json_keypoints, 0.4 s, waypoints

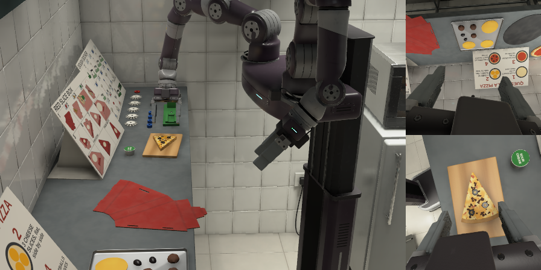R 346 -427 997, 15 47 -87, 95 -31 -1, 82. L 267 415 1233, 67 -11 -73, 36 91 19, 94. Base. Camera 692 1539 1824, -22 -89 -41, -97 24 0
{"right": {"points": [327.9, -483.2, 1101.4, 297.3, -410.9, 997.3, 394.1, -442.9, 996.6]}, "left": {"points": [186.2, 427.7, 1320.6, 287.3, 466.8, 1243.8, 246.5, 362.7, 1221.7]}, "base": [0.0, 0.0, 0.000]}

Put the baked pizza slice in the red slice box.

{"right": {"points": [340.0, -476.0, 1071.4, 311.3, -404.3, 967.3, 404.4, -435.0, 966.6]}, "left": {"points": [185.7, 427.6, 1320.6, 286.8, 466.7, 1243.7, 246.1, 362.5, 1221.7]}, "base": [0.1, 0.0, 0.000]}
